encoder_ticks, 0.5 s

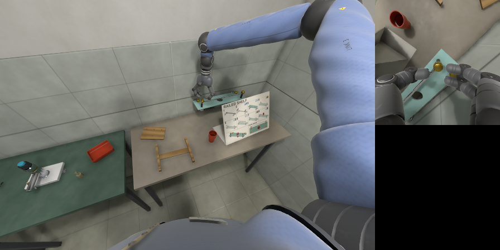R joints 111 29 -123 86 -69 20 95, 880 -231 242, -1 0 -100, 65 76 0, 32, tips 0 -28 159, 15 26 160, -15 26 160. Torso joints 786. Base. Camera 137 -17 780, 67 -9 -74, -14 -99 0
3307,2382,652,3021,1259,2271,3127,32,0,-28,159,15,26,160,-15,26,160,786,0,0,2048

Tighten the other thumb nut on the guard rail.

3281,2387,653,3023,1276,2245,3131,31,0,-29,159,15,26,160,-15,26,160,786,0,0,2048
